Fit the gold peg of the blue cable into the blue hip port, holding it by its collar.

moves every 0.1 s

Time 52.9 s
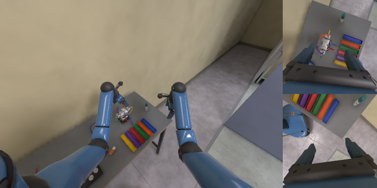C544 R548664374493599508506492600094e554634295 L465663396521591535578505438094e450639302

R500500500500500500497
R495501501501502502500 L500498500
R487502502503505504491 L500495501501500500500
R478504503506507506500 L500491502503500500500
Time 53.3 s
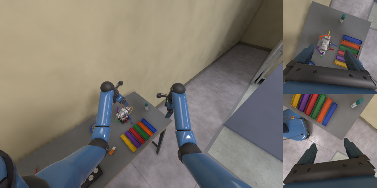C544 R544664375489599512511489599085e553634294 L465662397521591536578506438094e449639302

R471505505507509509495 L500487502504500500500
R468506506507510510500 L500482502505500500500
R468506507507511511494 L500477504507500500500
R468506507507511511500 L500473504508500500500
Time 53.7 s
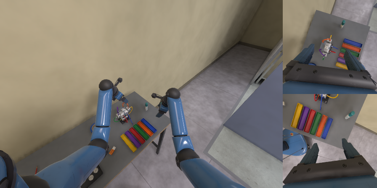C544 R530667378477594525529482594074e550638289 L465653399521587544578512439094e450639302

R468506507507510512495 L500470504509500499500
R468505508507510512500 L500467503510500499500
R468505508506510512494 L500465501510500500500
R468504508506509513500 L500464500510500500500
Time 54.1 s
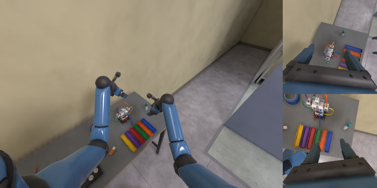C544 R515670382466586538546480587063e548641284 L465638399522579557578520441094e450639301

R469504508506509513495 L500464499510500500500
R469504509505509513500 L500465498510500500500
R468504509505509514494 L500467496510500499500
R468504509505508514500 L500470496509500499500
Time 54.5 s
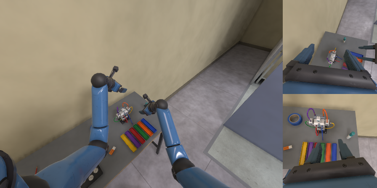C544 R501672386455574549561485578052e545643281 L465623398523570568578528445094e450639302

R469504509505508514495 L500473495508500500500
R469503510504508515500 L500477495507500500500
R470504510504507515497 L500481496506500500500
R473503509504506513500 L500486497504500500500
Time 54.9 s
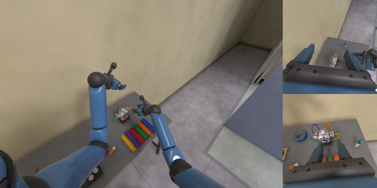C544 R489673390447562558571494571044e542644279 L465615397522563574579533448094e450639302

R479502507503504511500 L500491498503500500500
R487500504502502507500 L500495499
hold
R500500500
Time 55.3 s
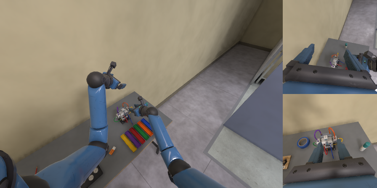C544 R483674392443554562574500568044e541643279 L465612396522561576579535449094e450639302

hold
hold
R500501500 L500501499
R500505500e500506500 L500506499e500506500
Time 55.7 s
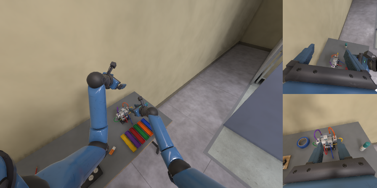C544 R483674392443554562574500568044e541643280 L465612396522561576579535449094e450639301

R500511500e500513500 L500512500e500512501
R500517500e500519500 L500517500e500518501
R500522500e500521500 L500521500e499521500
R500526500e500522499 L500526500e499523497
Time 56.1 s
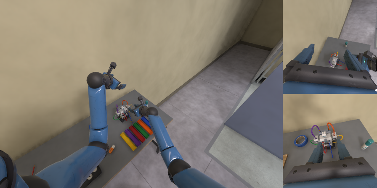C544 R483675392443554562574500568044e541642279 L465613396522561576579535449094e450638301

R500525500e500521499 L500525500e499523497
R500523499e500521500 L500523500e500522498
R500521499e500520500 L500521499e500521499
R500519500e500520500 L500519499e500520500
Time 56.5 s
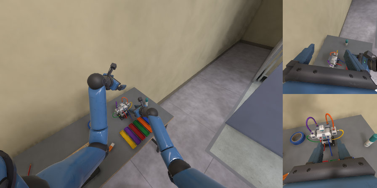C544 R483676392443554562574500568044e541642279 L465614396522561576579535449094e450638300

R500518500e500520500 L500518500e500519501
R500519500e500520500 L500519500e500520500
R500521500e500520499 L500521500e500520500
R500519500e500520500 L500519500e500520501
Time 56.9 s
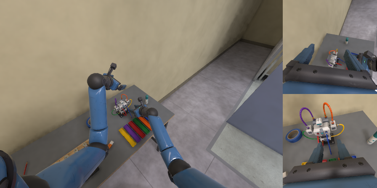C544 R483676392443554562574500568044e541643280 L465614396522561576579535449094e450640300

R500519499e500521499 L500519500e500520500
R500519499e500520499 L500519499e500520500
R500519500e500520500 L500519499e500520500
R500519500e500520500 L500519500e500520500
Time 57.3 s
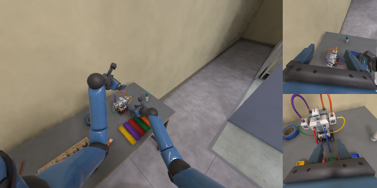C544 R483675392443554562574500568044e541642280 L465614396522561576579535449094e450638300

R500520500e500520500 L500520500e500520500
R500518500e500520500 L500518500e500519501
R500514500e500520500 L500514500e500518504
R500509500e500515500 L500509500e500512504
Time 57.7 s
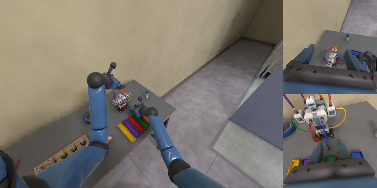C544 R483674392443555562574500568044e541642279 L465612396522561576579535449094e450638301

hold
hold
hold
hold
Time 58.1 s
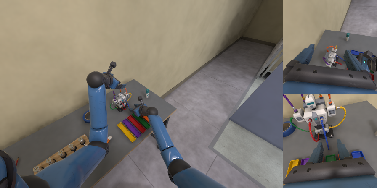C544 R483674392443554562574500568044e541643280 L465612396522561576579535449094e450639302

hold
R494509501500501500486
R489517502500501500476
R488519502
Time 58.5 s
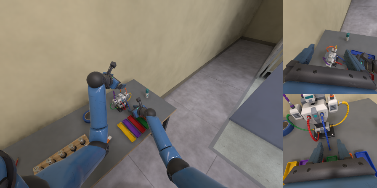C544 R480679393444554562574500567044e540642280 L465612396522561576579535449094e450639302

R491517503
R495514503
R498510501
R500507500
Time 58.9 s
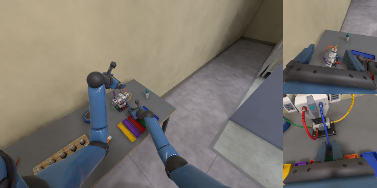C544 R478684394444554562574500567020e538641283 L465612396522561576579535449094e450639302

R500503500
R500502500
hold
hold
R500501500499499500480 L500500500
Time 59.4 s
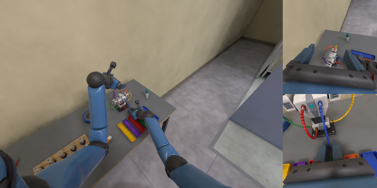C544 R478685394444554562574500567020e538641283 L465612396522561576579535449094e450639302

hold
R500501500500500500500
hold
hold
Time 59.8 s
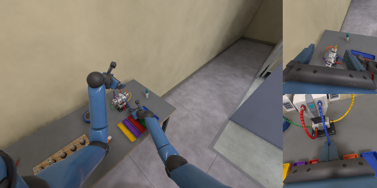C544 R478685394443554562574500567005e538640283 L465612396522561576579535449094e450639302

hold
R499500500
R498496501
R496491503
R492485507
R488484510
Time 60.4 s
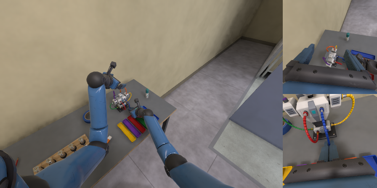C544 R476681396443554562574500567006e537639285 L465612396522561576579535449094e450639302

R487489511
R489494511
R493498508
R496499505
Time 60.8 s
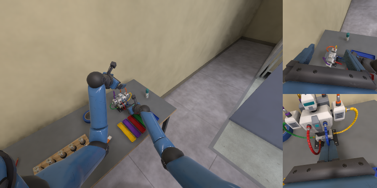C544 R472678400443555562574500567005e534635290 L465612396522561576579535449094e450639302

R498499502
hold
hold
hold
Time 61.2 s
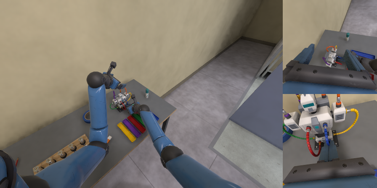C544 R471678401443555562574500567005e533634291 L465612396522561576579535449094e450639302

hold
R504500496496500496500
R508501492492500492500
R509502491491500491500
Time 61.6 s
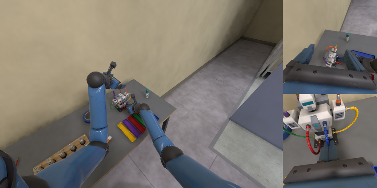C544 R473679399447561558574500567005e533634290 L465612396522561576579535449094e450639301

R508504492492500493525
R505502496495500496500
R502501499498500498500
R500500500
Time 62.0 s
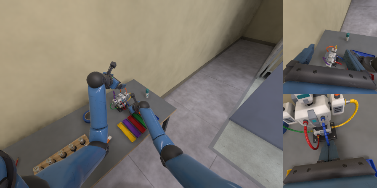C544 R475680397451569553574500567012e533633291 L465612396522561576579535449094e450639302

hold
hold
R501500499
R504502497504500504500
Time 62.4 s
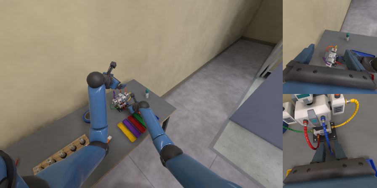C544 R475680397451569553574500567030e533633291 L465612396522561576579535449094e450639302

R508503494508500507500
R510503492509500508500
R510502493509500508500
R506502496505500505500
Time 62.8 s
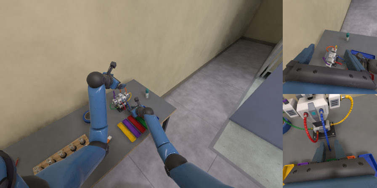C544 R479681394444556561574500567030e538641283 L465612396522561576579535449094e450639302

R502501499502500502500
R500500500
hold
R499500500500500500490
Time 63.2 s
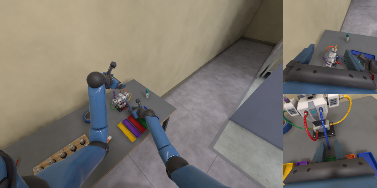C544 R480681394443554562574500567030e539641282 L465612396522561576579535449094e450639302

R497504501
R495508501
R495508501
R497505501
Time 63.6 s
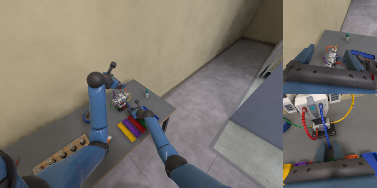C544 R478684394443554562574500567020e538640283 L465612396522561576579535449094e450639302

hold
R499500500
R500500500500500500480
hold
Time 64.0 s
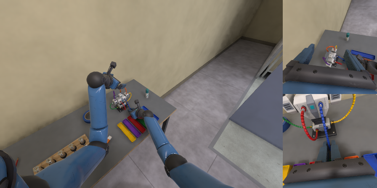C544 R477685395443554562574500567006e537640284 L465612396522561576579535449094e450639302

hold
hold
R500500499
R502499497
R504498495500500500515
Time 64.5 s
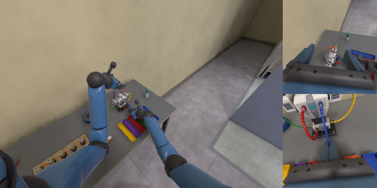C544 R478685394444554562574500567005e538640283 L465612396522561576579535449094e450639302

hold
hold
hold
R500499500
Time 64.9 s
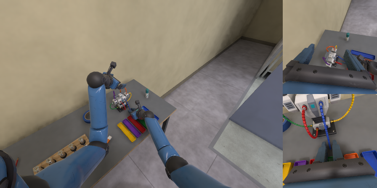C544 R479684393443554562574500567020e538641282 L465612396522561576579535449094e450639302

hold
hold
hold
hold
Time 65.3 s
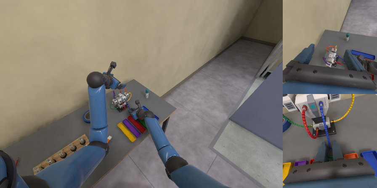C544 R479684393443554562574500567020e538641282 L465612396522561576579535449094e450639302

R499500502
R498501503
R498502502
hold
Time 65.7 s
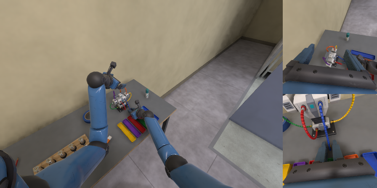C544 R478685394444554562574500567020e538640283 L465612396522561576579535449094e450639302

hold
hold
hold
hold
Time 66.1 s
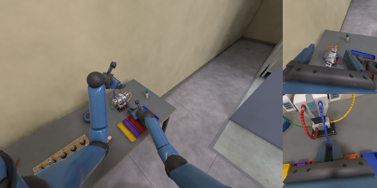C544 R478685394443554562574500567020e538640283 L465612396522561576579535449094e450639302

hold
hold
hold
hold
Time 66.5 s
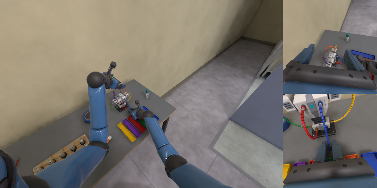C544 R478685394443554562574500567020e538640283 L465612396522561576579535449094e450639302

hold
hold
R500501500500499500480
hold
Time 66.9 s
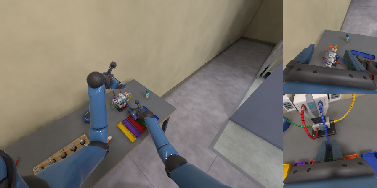C544 R478685394443554562574500568020e538640284 L465612396522561576579535449094e450639302

R500501500499500500500
hold
hold
hold
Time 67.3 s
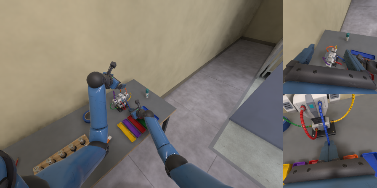C544 R478685394443555561574500568005e538640284 L465612396522561576579535449094e450639302

R499500499
R498496500
R497491503
R493486507
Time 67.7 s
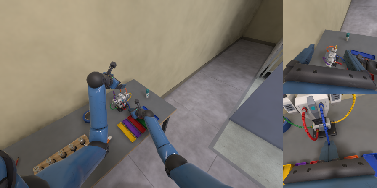C544 R477683395443555561574501568005e537640284 L465612396522561576579535449094e450639302

R489484510
R488488511
R489493510
R492497508
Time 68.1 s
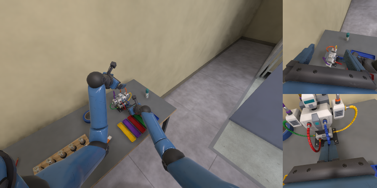C544 R472678399443555561573501568005e534635289 L465612396522561576579535449094e450639302

R495498505
R498499502
hold
R500499500
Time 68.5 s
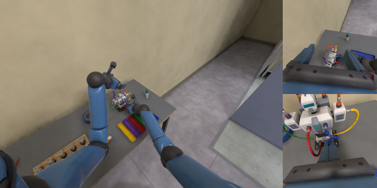C544 R471678401443555561574501568005e533634291 L465612396522561576579535449094e450639302

hold
hold
R498500501
R496499503501500500500
R496499504
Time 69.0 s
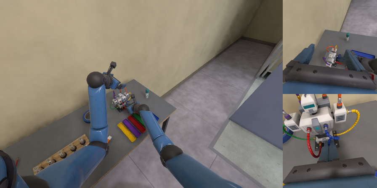C544 R470678401443554562574500568005e533633292 L465612396522561576579535449094e450639302

R496500504
R496500503
R497499503
R498499503
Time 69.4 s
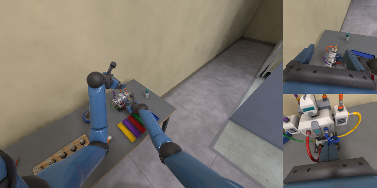C544 R469678403443555562573500568005e531631294 L465612396522561576579535449094e450639302

R497498503
R497498503
R497497503
R497497503
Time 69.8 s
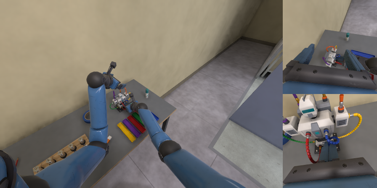C544 R468678404443555561573500568005e531629295 L465612396522561576579535449094e449639302

R497498503
R497498503
hold
hold
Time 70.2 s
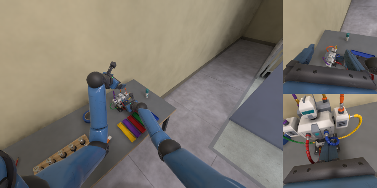C544 R468678404443555561573500568005e530629296 L464612396522561576579535449094e449639302

hold
hold
R499499501
R499499500
R500499500
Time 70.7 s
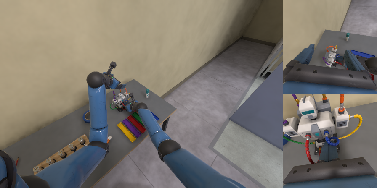C544 R468678404443555562574500568005e530629295 L465612396522561576579535449094e450639302

hold
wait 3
R499499500500500500513
hold
hold
